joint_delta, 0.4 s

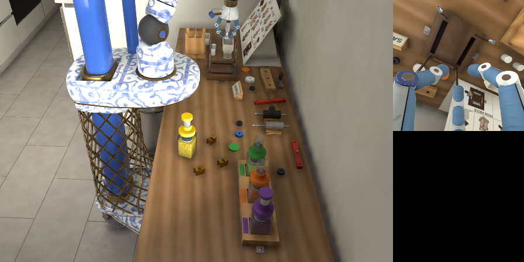R joints -47 30 5 105 1 47 -39, 331 352 181, -6 0 -100, 1 100 0, 34, tips 0 -25 146, 22 12 146, -21 12 147. Torso joints 580. Base. Camera 303 -1280 943, -5 77 -63, 100 7 1

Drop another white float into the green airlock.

R434597540363459543451501t500500500i500500500m500500500 B500500500
